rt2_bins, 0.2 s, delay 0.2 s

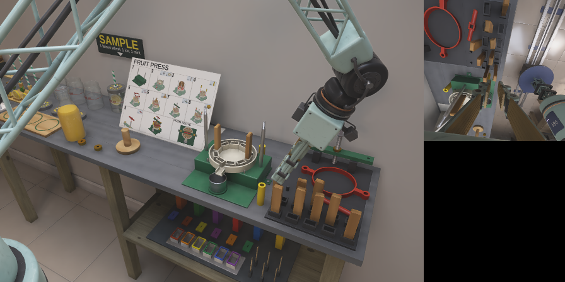R 634 -411 167, 0 37 -93, -100 0 0, 22. Camera -55 -586 737, 72 41 -56, 48 -88 -2

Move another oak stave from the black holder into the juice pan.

0 127 128 114 128 128 128 224
